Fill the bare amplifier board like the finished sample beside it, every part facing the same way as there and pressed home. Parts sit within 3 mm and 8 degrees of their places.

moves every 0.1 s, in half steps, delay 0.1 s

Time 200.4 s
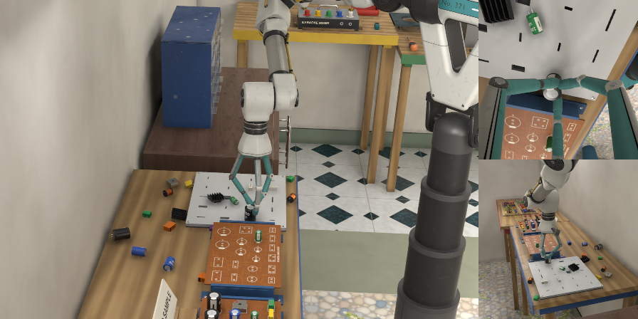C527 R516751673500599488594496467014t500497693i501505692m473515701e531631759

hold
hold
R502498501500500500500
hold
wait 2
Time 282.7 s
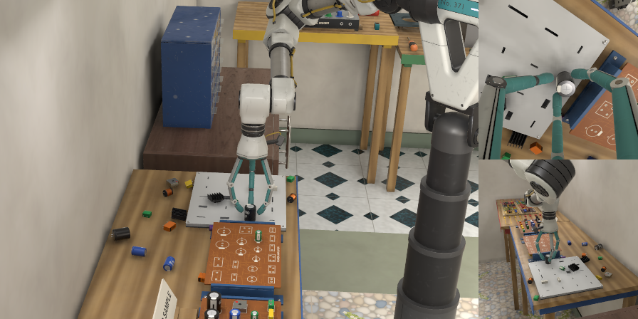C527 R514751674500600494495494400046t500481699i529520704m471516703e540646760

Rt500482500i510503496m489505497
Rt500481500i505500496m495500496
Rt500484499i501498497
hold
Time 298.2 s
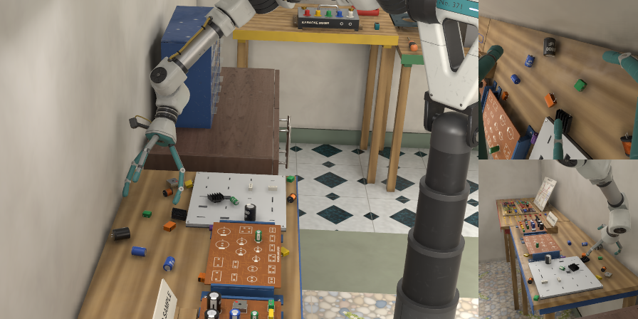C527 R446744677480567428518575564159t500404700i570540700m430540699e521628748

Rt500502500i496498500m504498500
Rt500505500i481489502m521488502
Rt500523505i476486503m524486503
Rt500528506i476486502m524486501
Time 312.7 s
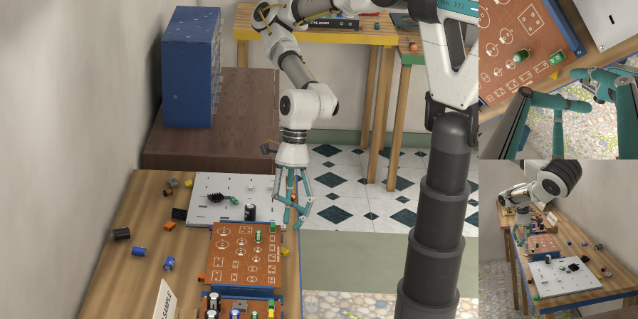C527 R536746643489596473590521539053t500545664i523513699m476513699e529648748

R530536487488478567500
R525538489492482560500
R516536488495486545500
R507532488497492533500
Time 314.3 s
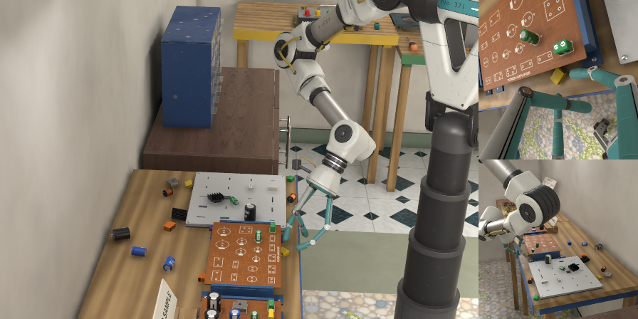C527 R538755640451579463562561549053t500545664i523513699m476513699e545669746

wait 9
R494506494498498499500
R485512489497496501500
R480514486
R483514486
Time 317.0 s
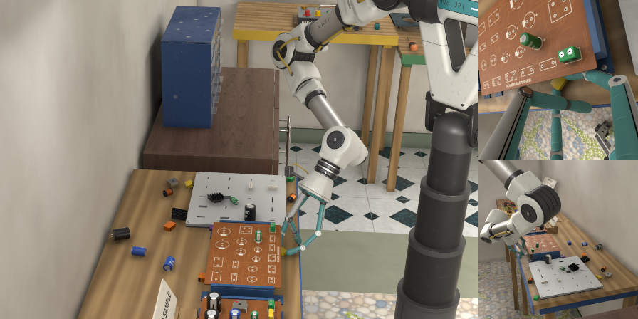C527 R534759637452579461561562549042t500545664i517506699m483506699e543670745

hold
hold
hold
hold
R516484512
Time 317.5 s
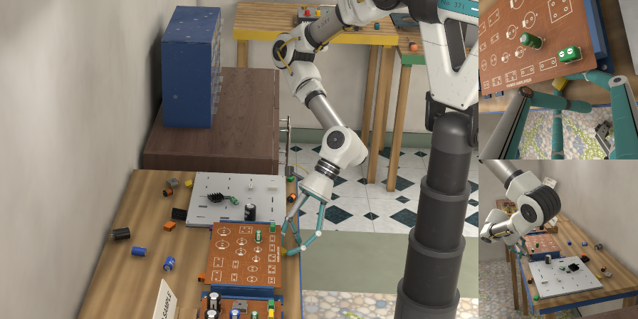C527 R534759637452579461561562549042t500545664i518507699m484508700e543670745

R531468522
R543440529
R541418521
R511404481
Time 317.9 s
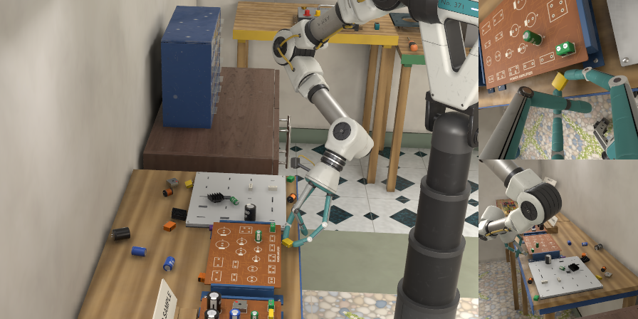C527 R539752640452579461561562549043t500545664i518507699m484508700e544668747

R475404438
R448412401
R437424384
R443426378
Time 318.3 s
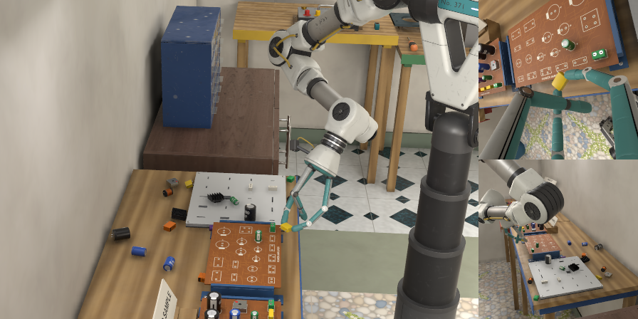C527 R534737630452579461561562549043t500545664i518507699m484508700e541668744

R450420377
R458408387
R457394402
R438392435
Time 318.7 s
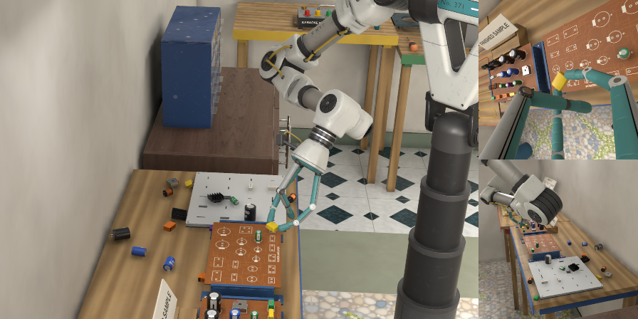C527 R525723610452579461561562549043t500545664i518507699m484508700e535675726

R415398475
R399420528499502493500
R397440573500504484500
R414456607501506473500
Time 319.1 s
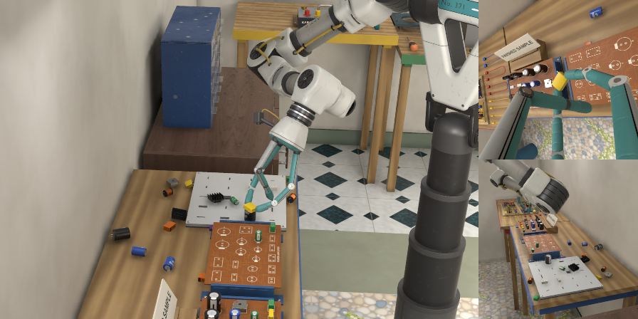C527 R510708607454580462563560549043t500545664i518507699m484508700e527669720

R439464624502510464500
R485466620504514452500
R527468610507516439500
R567472589510518434500
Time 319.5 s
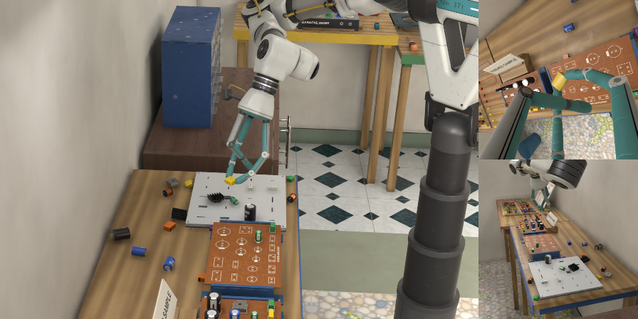C527 R502703627471589465578543546043t500545664i518507699m484508700e523644741

R591478575513520432500
R608484561515520433500
R613490552517520434500
R617494545519520435500
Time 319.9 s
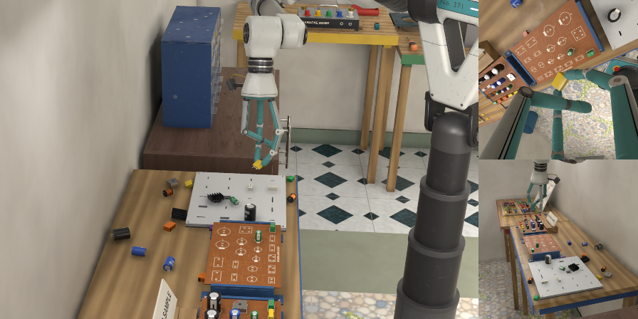C527 R519700641504596472593507537043t500545664i518507699m484508700e523626751

R615498540521518434500
R590504528525520431500
R557510514530520427500
R514516496533520425500
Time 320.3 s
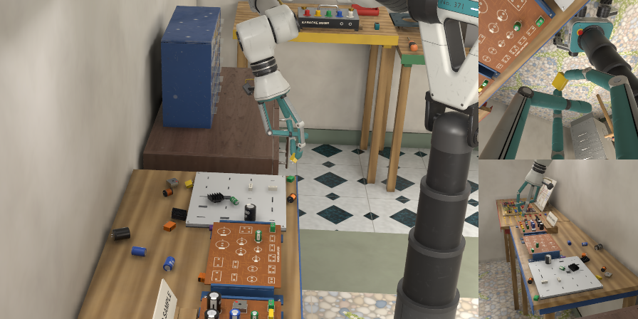C527 R538700648537591482591467524043t500545664i518507699m484508700e523624752

R479522481535518426500
R456538468535514430500
R444556461533512438500
R440584459524506458500
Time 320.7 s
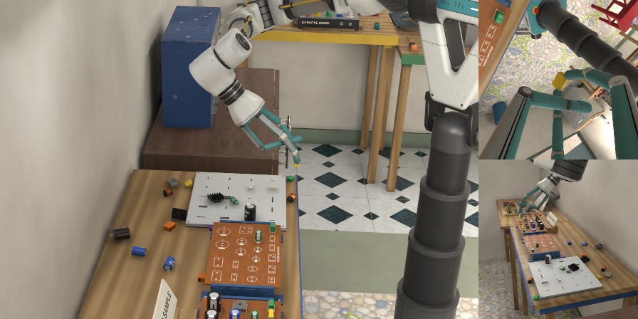C527 R536704646571570492570429505043t500545664i518507699m484508700e519640739

R442610460
R452632468
R464642478
R478636485
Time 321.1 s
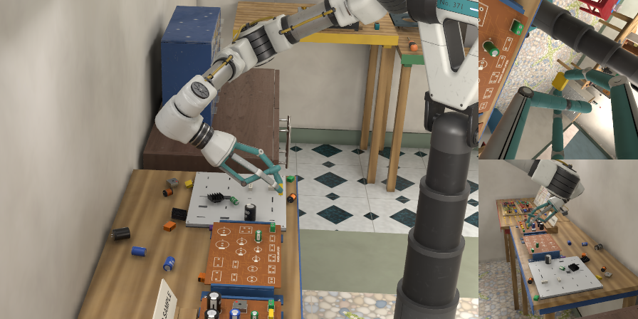C527 R527722639581558496558419498043t500545664i518507699m484508700e518656719

R489620491
R495598497
R500574500
R500544500
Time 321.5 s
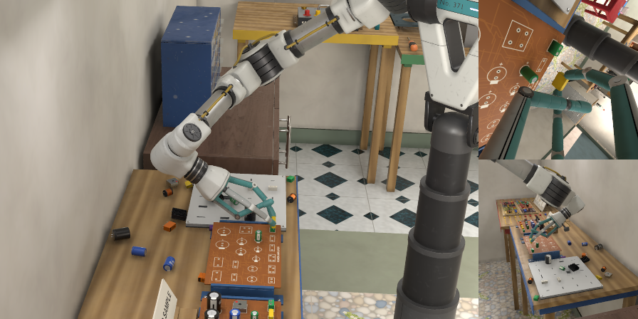C527 R524742638581559496559419498043t500545664i518507699m484508700e521665708

R503520499
hold
hold
hold
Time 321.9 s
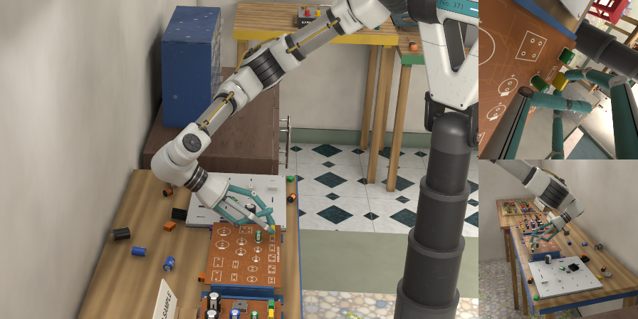C527 R524747638580560496559420498043t500545664i518507699m484508700e522667706

hold
hold
hold
R504496500
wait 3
R502502504501504503500
R503506506501506503500
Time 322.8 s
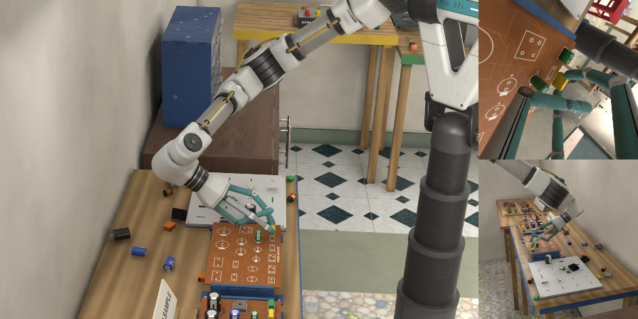C527 R524746638580560496560420498043t500545664i518507699m484508700e522667706

R503508506501506503500e499496511
R502508504
R502506497
R502502492
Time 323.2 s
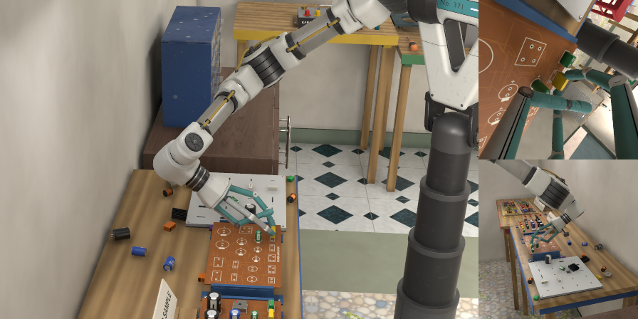C527 R524748638579561494561421496043t500545664i518507699m484508700e522667708

R503500490
R502500492
hold
hold
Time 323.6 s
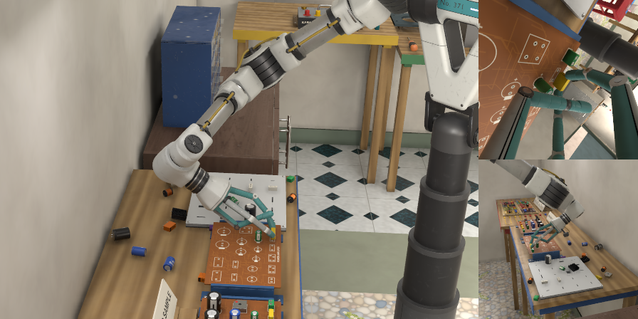C527 R524748637579561494561421495043t500545664i518509699m484509700e522667707

R503500502
R503500506
R503502506
R502502505
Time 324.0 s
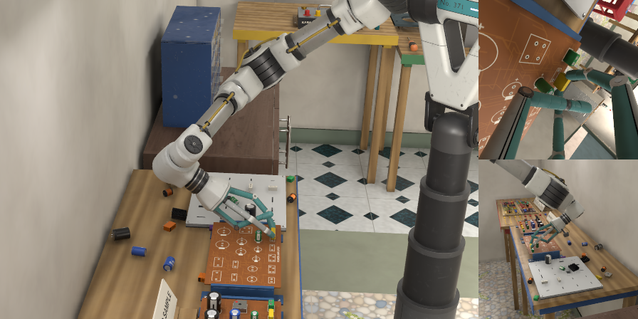C527 R524749637579561494561421495044t500545664i518509700m484510700e522667707

hold
R502502504
hold
hold
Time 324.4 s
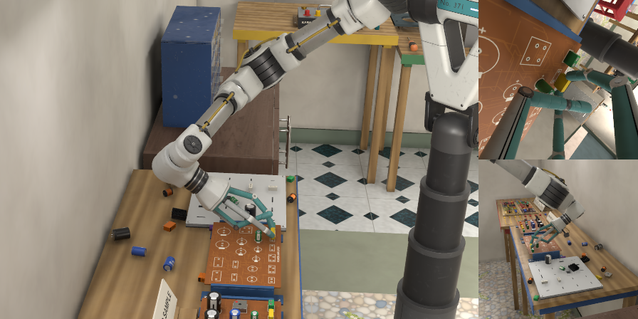C527 R524749637579561493560420495044t500545664i517510699m483510700e522667707

R505494503
R507488504
hold
R502492504
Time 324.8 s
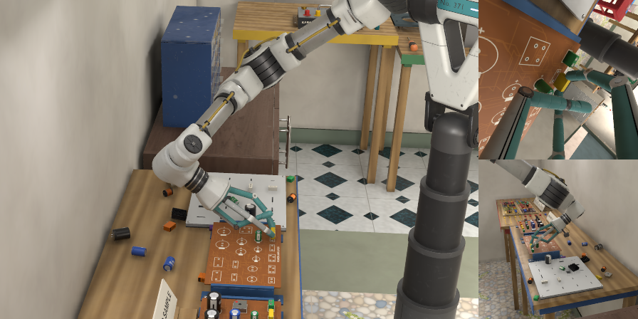C527 R524748638579561494561421495044t500545664i518509699m483510700e522667708

R501498503
R500502500
R500504496
R501502494
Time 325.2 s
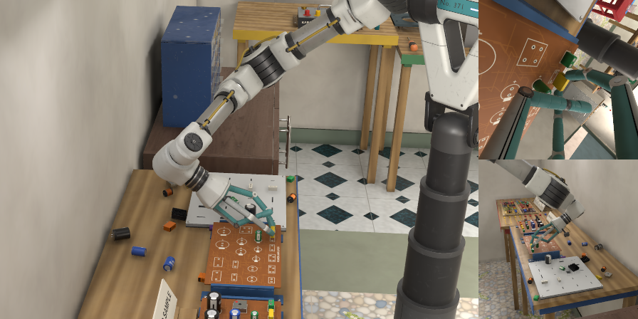C527 R524748638579561493561421495043t500545664i518509699m484509700e522667708

R502500492
R503498490
hold
hold
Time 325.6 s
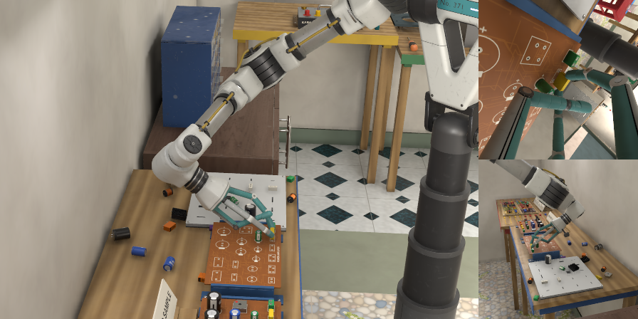C527 R524749637579561494561421495043t500545664i518509700m484509700e522667707

R503498502
R503500506
R503502506
R502502505
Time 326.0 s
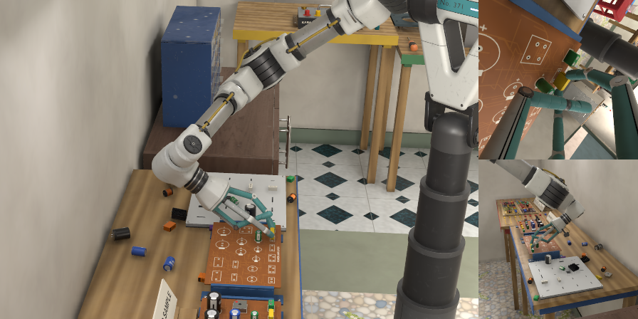C527 R524749637579561494561421495043t500545664i518509700m484509700e522667707

hold
hold
hold
R503504502
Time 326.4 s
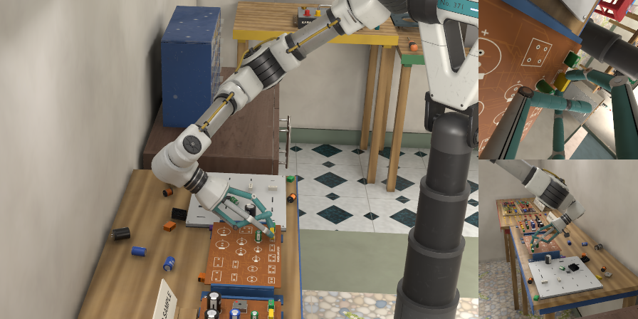C527 R524749638579561493561421496044t500545664i518509699m484510700e522667707

R506508501
R506510501
R506510501
hold
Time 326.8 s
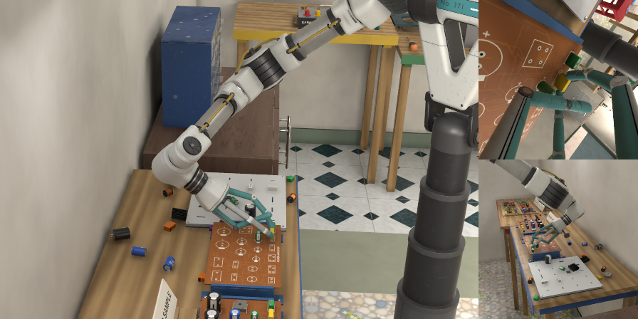C527 R524750638579561493561421496044t500545664i518510700m484511700e522668706

hold
hold
R506496501
R508492502
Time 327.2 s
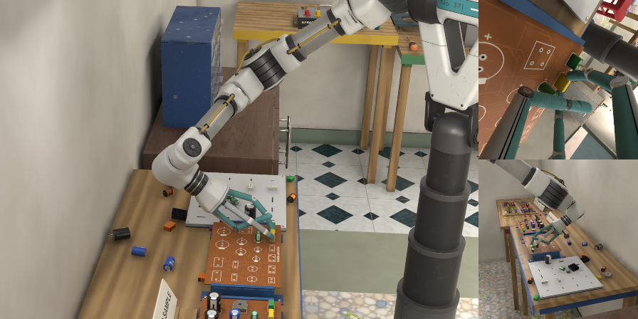C527 R524750638579561493561421496045t500545664i518511700m484511700e522668706

R508490502
hold
hold
R504496500
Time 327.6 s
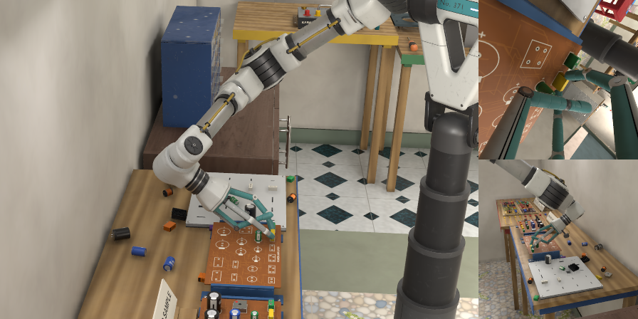C527 R524750638579561493561421495043t500545664i517508699m483509700e522668707

hold
hold
Ri492499498m509499498
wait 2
Rt500497503i501501500m499501500
hold
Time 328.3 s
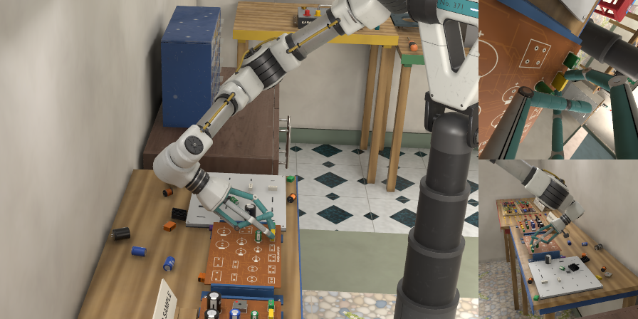C527 R524749638579561493561421495043t500545664i517507699m483508700e522668707

hold
Rt500497503i501502500m500502500
hold
Rt500497503i502501500m500502500
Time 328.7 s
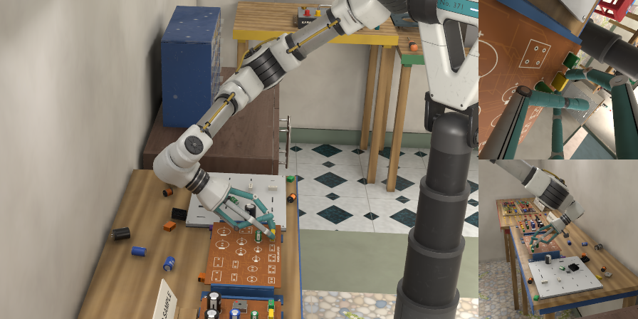C527 R524749638579561493561421495043t500541668i519509699m481509700e522668707

Rt500497502i502501500m499501499
Rt500498502m499501500
Rm498501500
Ri500501500m498501500
Rt500499501
Ri500501500m499501500
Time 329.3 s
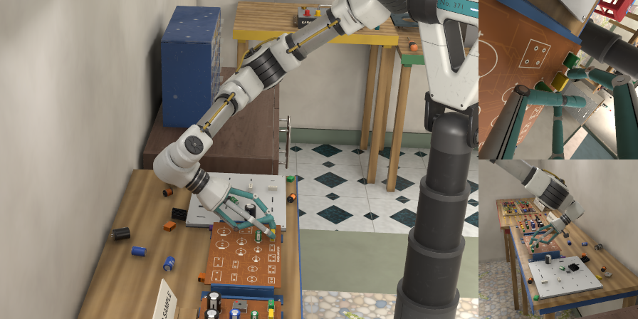C527 R524749638579561494561421495044t500538672i521511700m479511700e522668707

Ri500501500m499502500
Rm499502500
R497488501498500503500
R490472501498500508500
R476458505495498520500
R461452508489498535500
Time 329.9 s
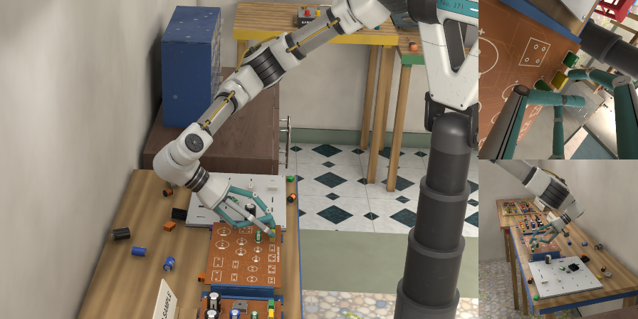C527 R523748638578562493562422496045t500537672i521512700m477513700e522667709

R440452512485496551500
R424458517483494562500
R410464518483494566500
R402472518482492568500
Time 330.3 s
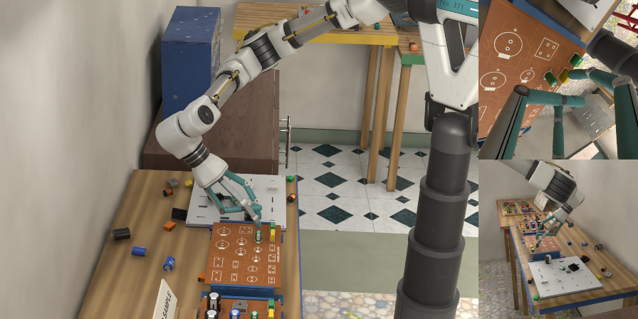C527 R513742640560580490580440502046t500537672i521512700m477513700e520659721

R398478518484492569500
R395484519484492569500
R395490519487492568500
R392496520488490569500
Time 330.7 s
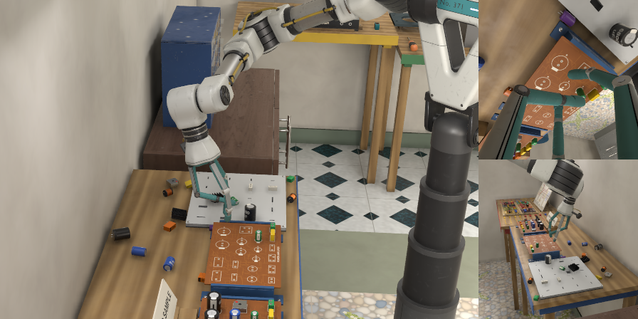C527 R493740643524596483597477510046t500537672i521512700m477513700e521651733

R392502520491490569500
R392506520491490569500
R395510519492492571500
R397514520492492571500
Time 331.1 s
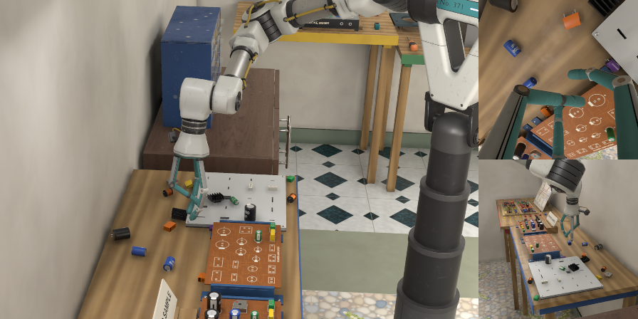C527 R471740646487597478597517516046t500537672i521512700m477513700e523648740

R401520517494492572500
R401528517495492573500
R412534512496492571500
R429536512498494565500
